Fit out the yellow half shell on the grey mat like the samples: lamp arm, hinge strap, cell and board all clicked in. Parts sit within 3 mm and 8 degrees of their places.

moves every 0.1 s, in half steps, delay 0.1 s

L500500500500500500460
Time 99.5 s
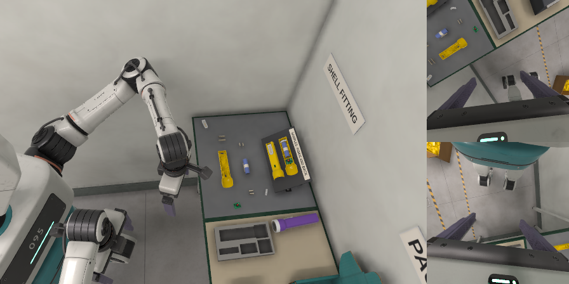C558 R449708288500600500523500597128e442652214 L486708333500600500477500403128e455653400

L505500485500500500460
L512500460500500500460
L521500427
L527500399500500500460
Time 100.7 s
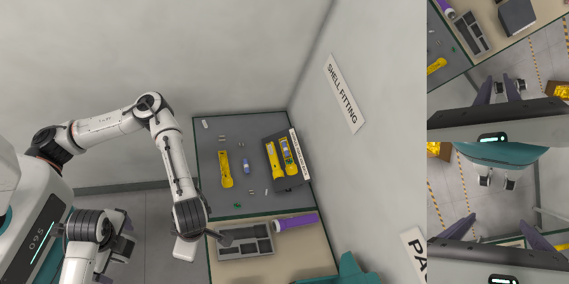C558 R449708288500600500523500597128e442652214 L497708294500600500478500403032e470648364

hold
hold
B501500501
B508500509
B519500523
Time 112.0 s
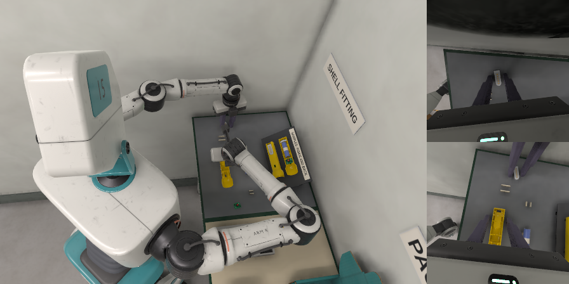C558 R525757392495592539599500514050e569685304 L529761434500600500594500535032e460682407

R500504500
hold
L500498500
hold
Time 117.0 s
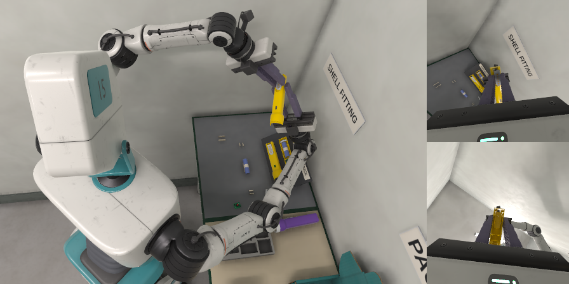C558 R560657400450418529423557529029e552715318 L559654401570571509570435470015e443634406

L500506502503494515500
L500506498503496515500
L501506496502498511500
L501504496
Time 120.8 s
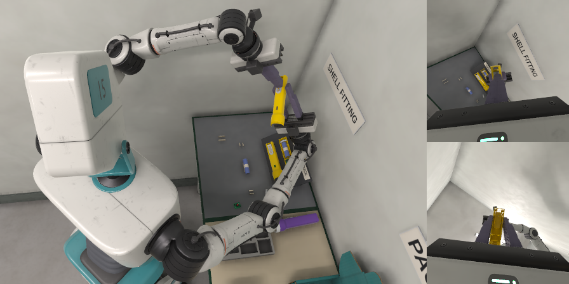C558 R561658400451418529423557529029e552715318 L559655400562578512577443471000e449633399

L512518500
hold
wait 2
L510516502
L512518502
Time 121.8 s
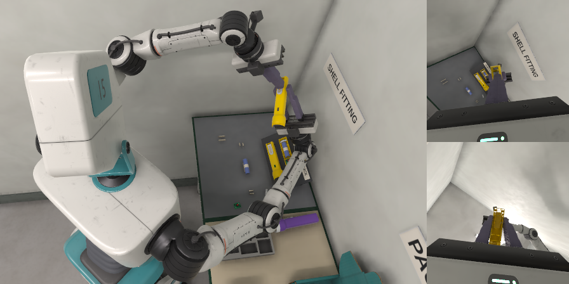C558 R561659401451418530423557529029e552715318 L560656400562578512577443471000e450634399

L512520502
L514522503
hold
hold
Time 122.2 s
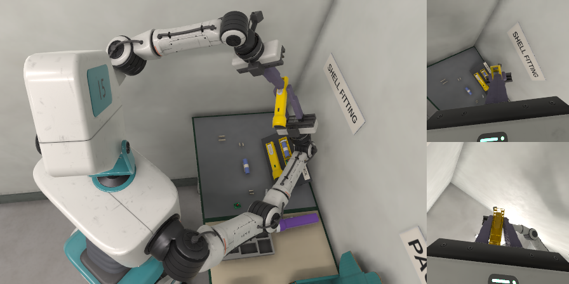C558 R562659401451418531423557529029e552715318 L560656400562578512577443471000e450634399

hold
L514520503
L516522503
hold
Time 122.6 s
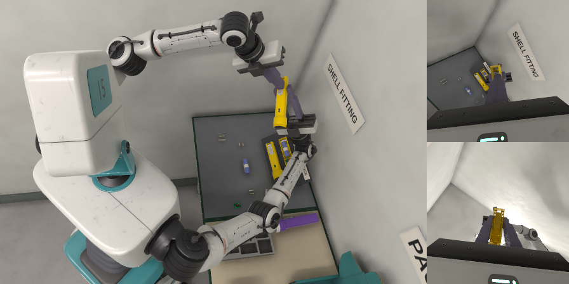C558 R562659401452418531423556529029e552715318 L561657400562578512577443471000e450634399

hold
hold
L514522503
L516524503
L516524503
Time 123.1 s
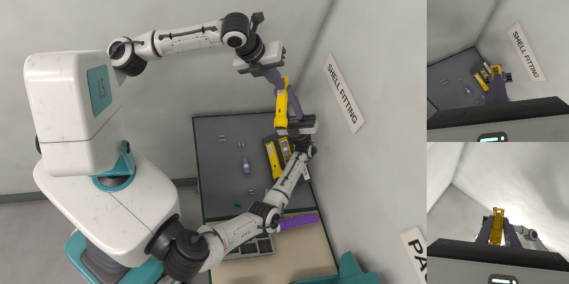C558 R562659401452418531423556529029e552715318 L561657400562578512577443471000e450634399

hold
hold
L516524503
L518526504
hold
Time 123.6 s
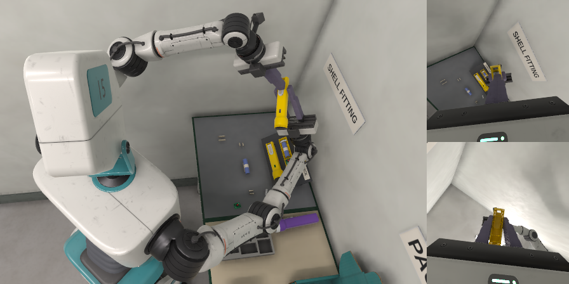C558 R562660401452418532423556529029e552716318 L561657400562578512577443471000e451634398

hold
hold
L518528504
L520530504
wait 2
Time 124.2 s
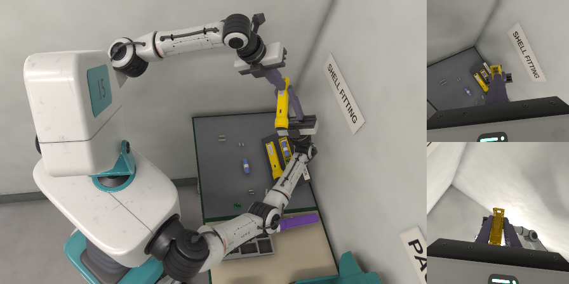C558 R563660401453418532422556529030e552716318 L562658400562578512577443471000e451635398

hold
L512520502503498496500
L506514501507496495500
R475472495 L500508500507494495500
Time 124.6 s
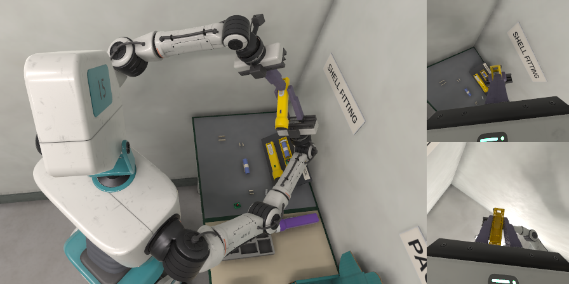C558 R563660401452418532423556529029e552716318 L562658400562577513577443471000e451634399

L498504502509492496500
L496500501509492496500
L494498501509492496500
L494496501507492497500
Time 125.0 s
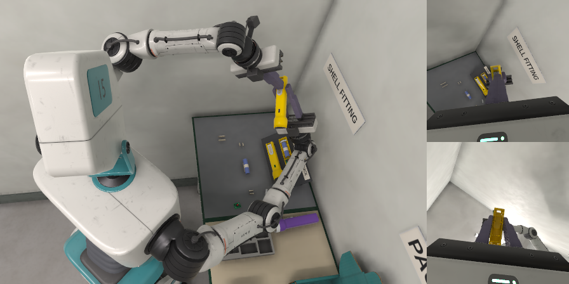C558 R560658401450418529423557529029e552715318 L559656400564574522577442472000e447632399

L496496501505494497500
L500500502502498498500
L500502502
hold
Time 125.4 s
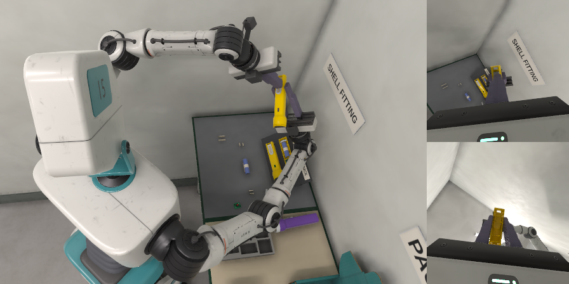C558 R560657401450418529423557529029e552715319 L558655400564572525576442472000e446630399

hold
L502502502
L501502504
L503502507
L502500509
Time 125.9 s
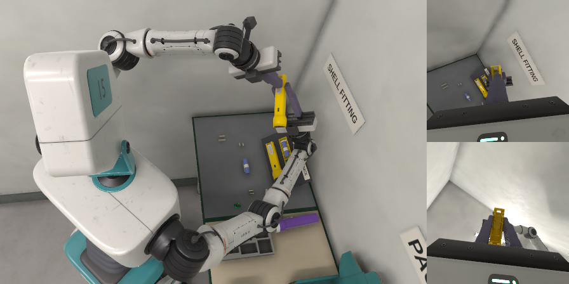C558 R560657401450418529423557529029e552715319 L559655400564572525576442472000e446630399

hold
L503502507
hold
hold
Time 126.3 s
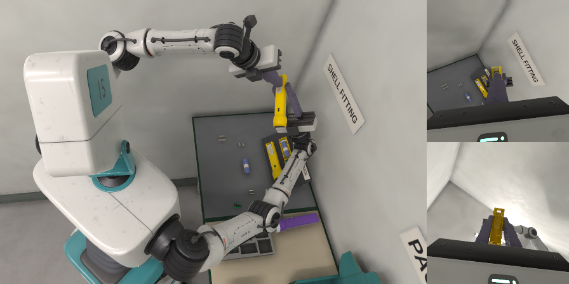C558 R560657401450418529423557529029e552715318 L559654401564573525577442472000e446630399

L502502502
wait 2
L501502504
hold
L503502505
L503502505
hold
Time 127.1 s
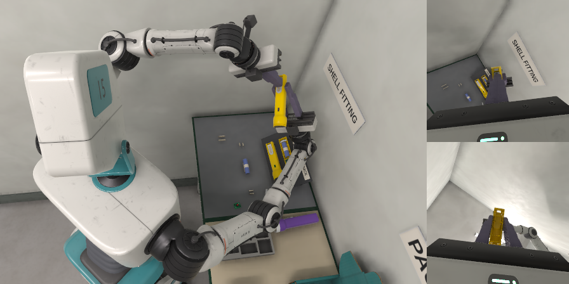C558 R560657401450418529423557529029e552715318 L559654401564573525577442472000e446630399

hold
L503502507
L503500507
L503502505
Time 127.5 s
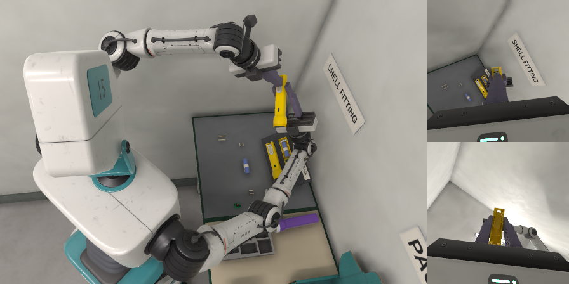C558 R560657401450418529423557529029e552715318 L559654401564573525577442472000e446630399

L502502502
hold
L502502502
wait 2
L504506503
L507510504e503498495
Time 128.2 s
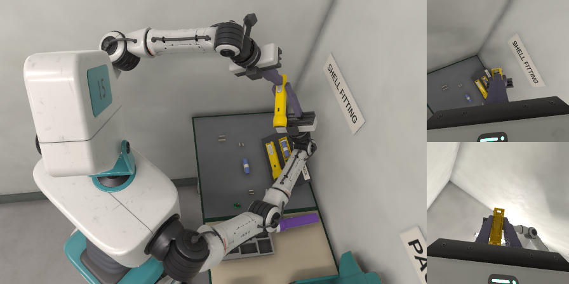C558 R560657401450418529423557529029e552715318 L559654402564572525577442472000e446630399

L511514504
L514516503
L513518505
L513518505
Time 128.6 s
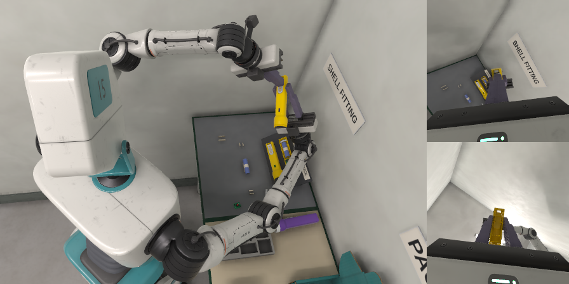C558 R561658401451418530423557529029e552715318 L560655402564572525577442472000e447630399

L511516504
hold
L509514504
hold
L507512504
R486486497 L492496498
R483488503503498496500 L475476495
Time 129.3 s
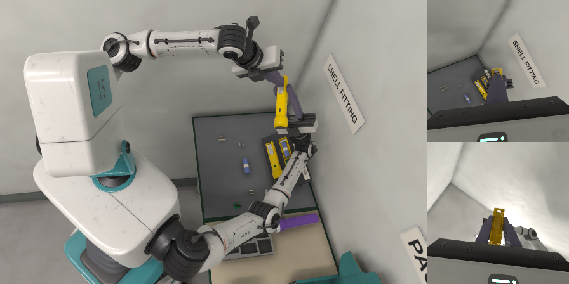C558 R561658401451418531423557529029e552715318 L561656402564573525577442472000e447631399

R474498519498506491500 L457456499
R462516537493516484500 L450446506498502498540
R446528554489528475500 L459462518496504499500
R431540565485536466500 L476484528496504499500
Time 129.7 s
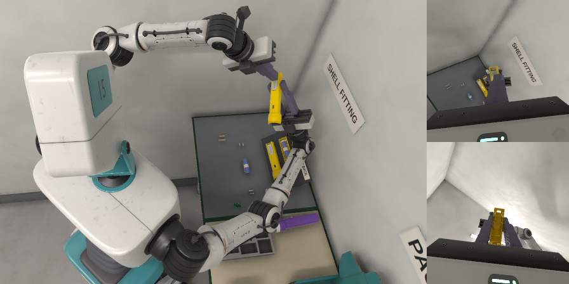C558 R555658404447422533428562532029e552715318 L553648402565572525576441472000e441627401

R430550563484536460500 L488494530496504499500
R433556558485534456500 L488494528
R436562552485534454500 L488494528498502500500
R441566547485532452500 L488494526496502499500
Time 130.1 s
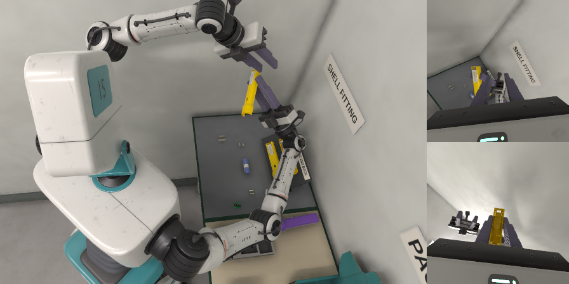C558 R540668418439443555459582539029e553719312 L548645408566572521575440471040e437628405

R449570540486528450500 L488494526496504497500e485502515
R457572532486524450500 L488494526
R462574525486522450500 L489494524498502500500
R465576519484518448500 L491496523496502499500
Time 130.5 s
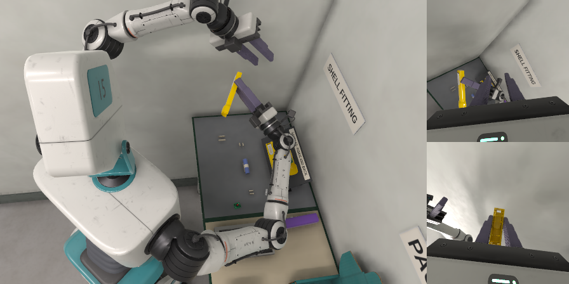C558 R528683427438472573500594535029e557718305 L546644414567572519573439471040e434629409

R469578512484516448500 L491494525496502499500
R474578507485512446500 L489494524498502500500
R480578498483510445500 L489496522498502500500
R486576489483508445500 L489496522498502498500
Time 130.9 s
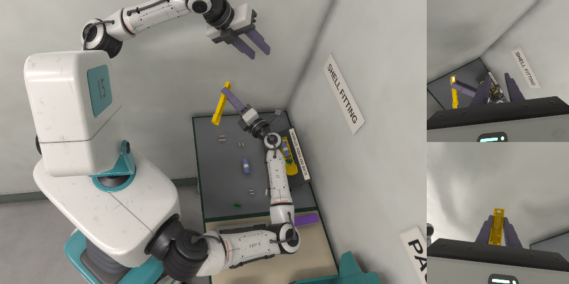C558 R521700430443505582541588524029e563709300 L543643419568572516573438471040e432630411

R491574482482504447500 L489494522498504498500
R495574474480500447500 L490494520498504500500
R499574467478498447500 L491494523498502500500
R503574458476496446500 L492496521498502500500
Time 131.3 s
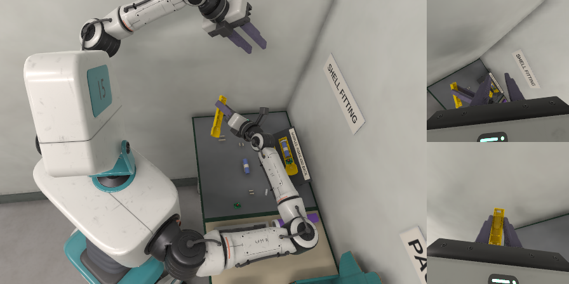C558 R519716426454536581574567512029e569691298 L541642424569571513571437470040e430632413

R507574448476494448500 L492496519498502500500
R510572441474492448500 L492496517498502500500
R515574429474490450500 L492496517
R514574421471488451500 L493496515498500500500
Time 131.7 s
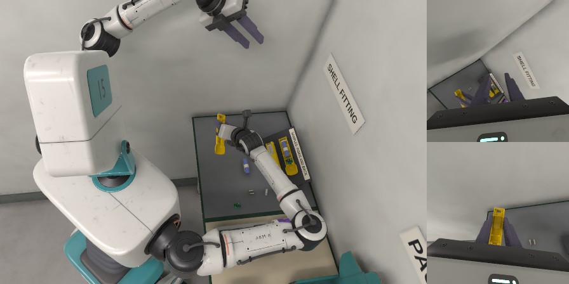C558 R520732415472564571594534507029e571680299 L539641428569571511571436470040e430633414

R515576415472488457500e502480500 L496496509
R515578415475488464500 L497498505
R511570435484492478500
R504556460491496492500
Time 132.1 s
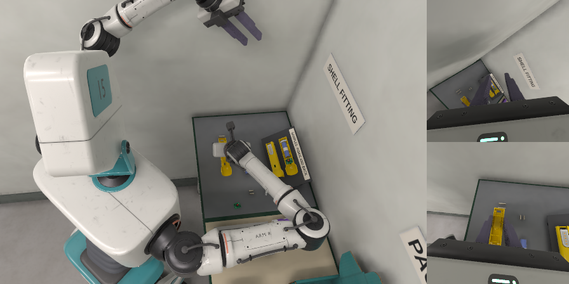C558 R524748397490583556599503512029e571677298 L538640431569571510570435471040e429633415

R502540482
R501526496
R500516500
R498510502
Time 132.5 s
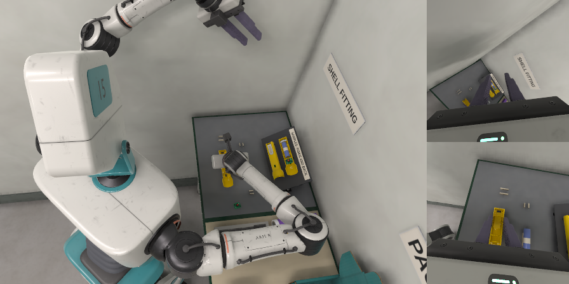C558 R525758392493585552599500514029e571681297 L538640431569571510571435471040e429633415

hold
R500502500500500500517
hold
hold
hold
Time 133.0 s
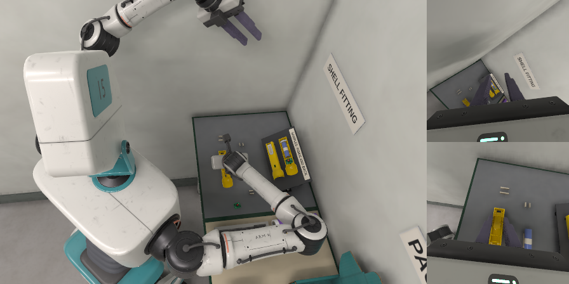C558 R525759392493585552599500514029e571682297 L538640430569571510570435471040e429633415

hold
hold
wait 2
R507480495499494496500
R517464487494488489490e503462495
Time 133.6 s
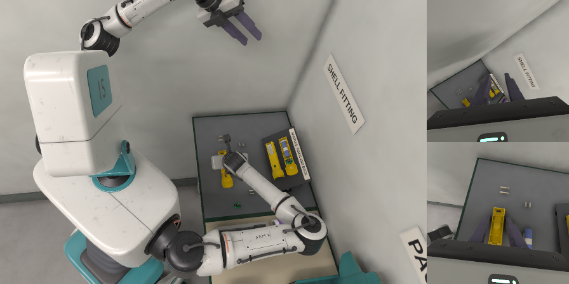C558 R525759392493585552599500514046e571682297 L538640431569571510571435471040e429633415

R534466474488476481500e502450488
R550478463481466474500
R558488457479460471500
R559494453477456471500
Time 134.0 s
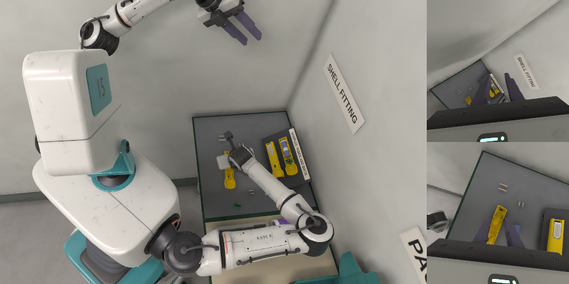C558 R532752387496590544595489531036e572673294 L538640430570571510570435471040e429633415

R561498451475454472500
R561498453475454474500
R559496451474454478500
R559494451473454480500
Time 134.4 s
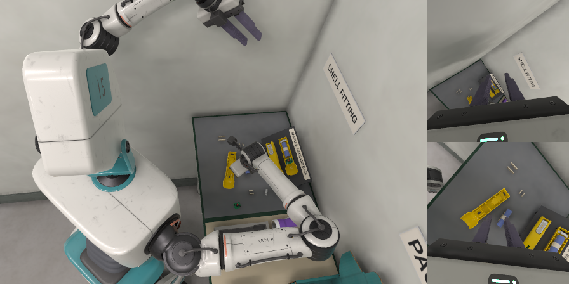C558 R545751377503596528575479563036e572668291 L538640431569571510570435471040e429633415

R559492451473452482500e497480495
R560492449471452484500
R558494449470452486500
R555498452472456488500
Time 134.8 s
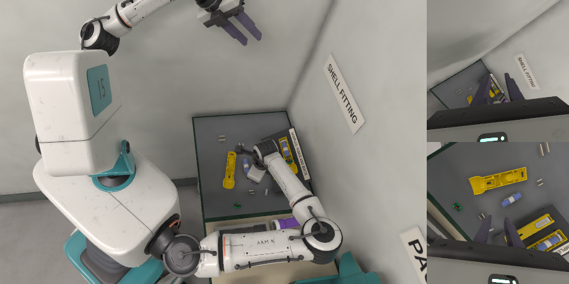C558 R558750366510599511545486588036e571664289 L538640431569571510571435471040e429633415

R542506464479466492500
R527514477485478495500
R513512488490488498500
R505504497
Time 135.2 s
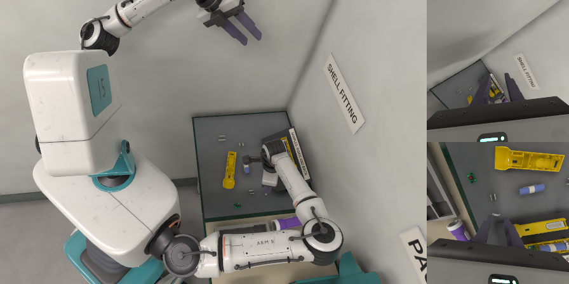C558 R568751358515599498520499598036e571664288 L538640430569571510570435471040e429633415

R500500500
hold
hold
hold
R498510500
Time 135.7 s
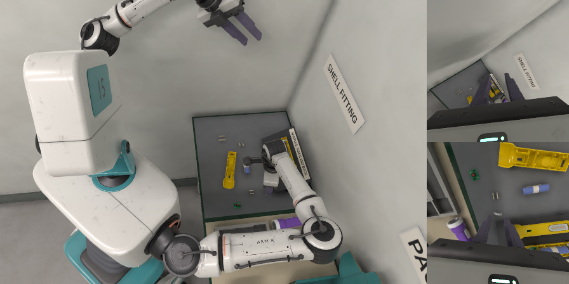C558 R568751358515599496519501598036e571664289 L538640430569571510571435471040e429633415

R498520500502502498500
R496532497
R497536495500502500500
R496532497
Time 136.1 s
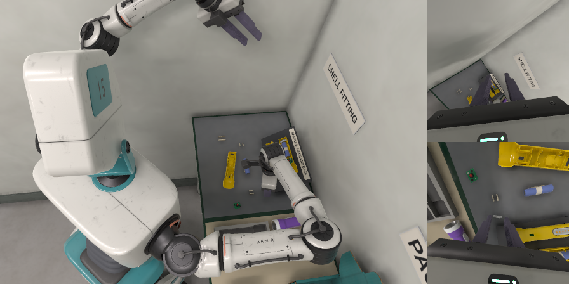C558 R567757357515599497520500598036e572666289 L538640430569571510571435471040e429633415

R498524500
R500514500
hold
hold
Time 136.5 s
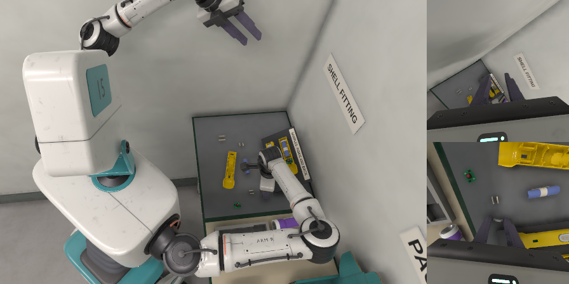C558 R567760357515599497520500598036e572668290 L538640430570571510570435471040e429633415

hold
R500502500e499496504
R500500500500502500463e500494502
Re500498500
hold
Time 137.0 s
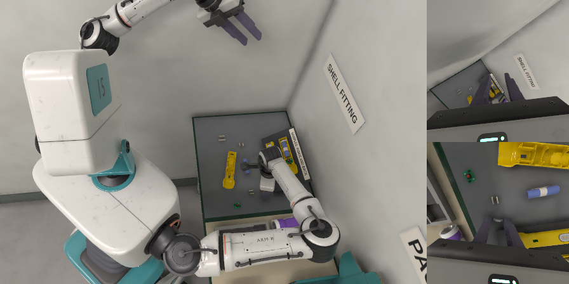C558 R567760357515599497521500598036e572667290 L538640431569571510570435471040e429633415

hold
hold
hold
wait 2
R494478507502504500500
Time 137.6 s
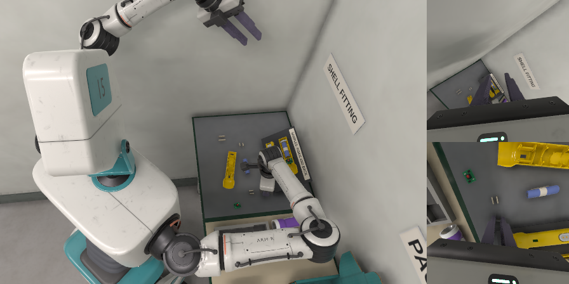C558 R567760357515599497521500598014e572667290 L538640431569571510571435471040e429633415

R484456517502514500500
R462448535504532503500 L500500500
R442458553505546505500e486474556
R434472564507554506500e484484568
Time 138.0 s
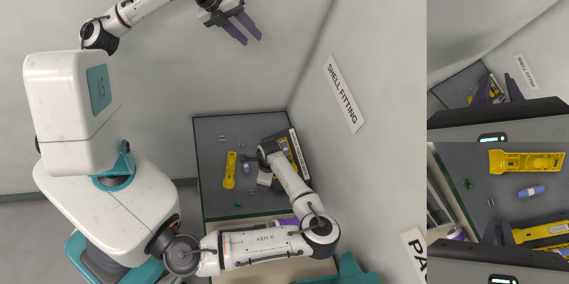C558 R563753361514599497532498595014e571665293 L538640430569571510570435471040e429633415

R431486567507558504500e481492572
R429494567507558506500e477496573
R429496567507558506500
R431496565505558505500
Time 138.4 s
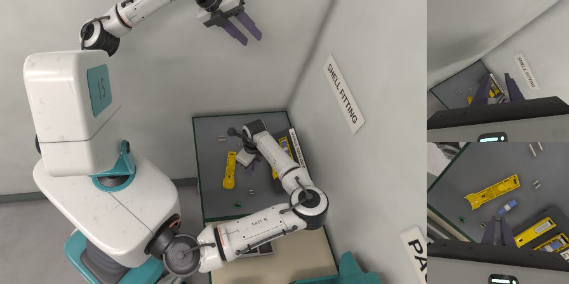C558 R548749375509600496569496573014e566662309 L538640430569571510571435471040e429633415

R431498565505558505500 L500500498500502498500
R431500565505558505500 L500500500
R434504562503554505500 L500500502500500500500
R449510549503542505500
